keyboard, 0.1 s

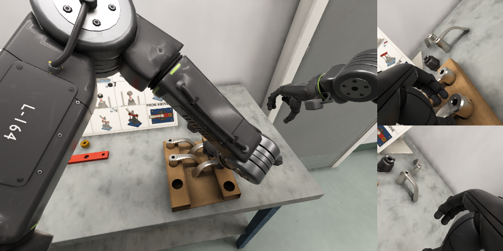R 256 311 379, 0 99 11, -38 -10 92, 44, tips 13 11 104, 20 67 105, 5 68 105, -9 34 55, -18 32 50. L 78 407 289, -10 99 9, 23 11 -97, 26, tips 12 -19 105, 20 -58 106, 5 -58 105, -8 -36 49, -18 -34 44. Base. Camera 1348, 0 69 72, 100 0 0

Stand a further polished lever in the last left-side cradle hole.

R> a17 f5 w13 e1 x1 L> a9 r13 w4 e2 z19 index 0 -1 0 middle 0 -2 0 ring 0 1 1 little 0 1 1
